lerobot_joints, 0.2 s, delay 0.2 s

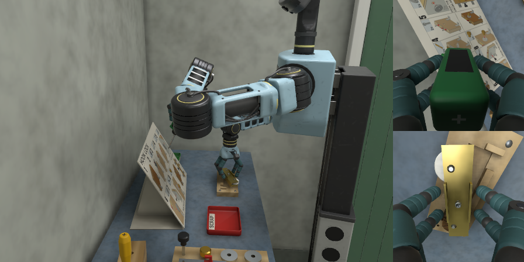R joints 7 42 -49 117 32 -88 18, 312 -169 58, 0 0 -100, 82 57 0, 44, tips 18 -30 131, 19 30 131, -19 30 131, -19 -30 131. L joints 78 46 -74 128 -114 81 -115, 447 63 359, 42 -26 -87, -85 22 -48, 35, tips 18 26 130, 19 -26 130, -19 -24 130, -19 24 130. Torso joints 841. Base. Camera 47 1083 706, 30 -89 -33, -95 -32 1
{"right_j1.pos": 7.2, "right_j2.pos": 41.8, "right_j3.pos": -48.7, "right_j4.pos": 116.5, "right_j5.pos": 32.2, "right_j6.pos": -87.6, "right_j7.pos": 18.4, "right_grip.pos": 40, "right_thumb_x.pos": 18.3, "right_thumb_y.pos": -30.3, "right_thumb_z.pos": 131.3, "right_index_x.pos": 18.6, "right_index_y.pos": 30.3, "right_index_z.pos": 131.0, "right_middle_x.pos": -18.6, "right_middle_y.pos": 30.4, "right_middle_z.pos": 130.8, "right_ring_x.pos": -18.6, "right_ring_y.pos": -30.0, "right_ring_z.pos": 131.1, "left_j1.pos": 78.5, "left_j2.pos": 45.7, "left_j3.pos": -74.4, "left_j4.pos": 128.5, "left_j5.pos": -114.4, "left_j6.pos": 81.0, "left_j7.pos": -115.5, "left_grip.pos": 32, "left_thumb_x.pos": 18.5, "left_thumb_y.pos": 25.7, "left_thumb_z.pos": 129.8, "left_index_x.pos": 18.6, "left_index_y.pos": -25.7, "left_index_z.pos": 130.3, "left_middle_x.pos": -18.6, "left_middle_y.pos": -24.4, "left_middle_z.pos": 130.2, "left_ring_x.pos": -18.6, "left_ring_y.pos": 23.5, "left_ring_z.pos": 130.0, "t1.pos": 841.4, "forward.pos": 0.0, "left.pos": 0.0, "turn_left.pos": 0.0}

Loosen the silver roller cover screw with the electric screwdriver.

{"right_j1.pos": 7.1, "right_j2.pos": 41.9, "right_j3.pos": -48.7, "right_j4.pos": 116.7, "right_j5.pos": 32.2, "right_j6.pos": -87.6, "right_j7.pos": 18.5, "right_grip.pos": 14, "right_thumb_x.pos": 18.3, "right_thumb_y.pos": -18.3, "right_thumb_z.pos": 131.3, "right_index_x.pos": 18.6, "right_index_y.pos": 18.3, "right_index_z.pos": 131.0, "right_middle_x.pos": -18.6, "right_middle_y.pos": 18.4, "right_middle_z.pos": 130.9, "right_ring_x.pos": -18.6, "right_ring_y.pos": -18.0, "right_ring_z.pos": 131.1, "left_j1.pos": 78.5, "left_j2.pos": 45.7, "left_j3.pos": -74.3, "left_j4.pos": 128.6, "left_j5.pos": -114.3, "left_j6.pos": 81.1, "left_j7.pos": -115.4, "left_grip.pos": 18, "left_thumb_x.pos": 18.0, "left_thumb_y.pos": 1.6, "left_thumb_z.pos": 120.8, "left_index_x.pos": 20.6, "left_index_y.pos": 12.3, "left_index_z.pos": 112.3, "left_middle_x.pos": -16.6, "left_middle_y.pos": 10.7, "left_middle_z.pos": 113.2, "left_ring_x.pos": -16.6, "left_ring_y.pos": -11.4, "left_ring_z.pos": 112.0, "t1.pos": 841.5, "forward.pos": 0.1, "left.pos": -0.2, "turn_left.pos": 0.0}
